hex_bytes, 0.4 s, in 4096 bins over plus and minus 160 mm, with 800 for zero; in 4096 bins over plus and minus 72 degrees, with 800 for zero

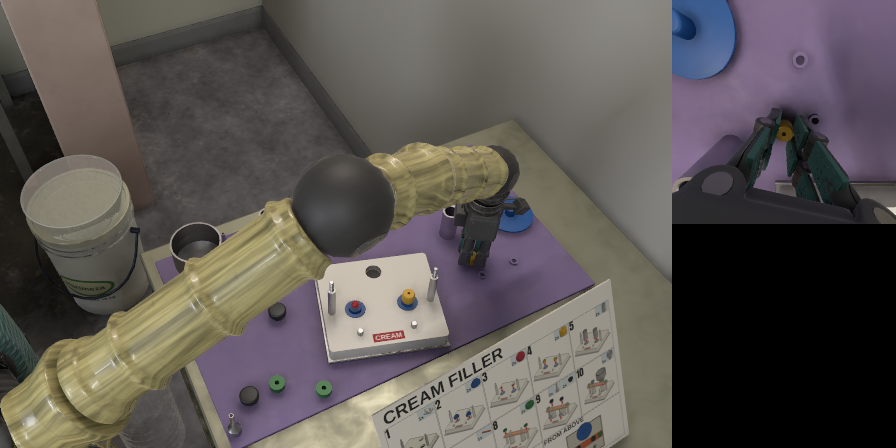R 266 1099 835, 0 100 0, -13 0 -99, 18. Base. Camera 1132, 0 77 64, 100 0 0

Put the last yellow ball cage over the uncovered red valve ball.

70C8B7665800800800FFF800800800
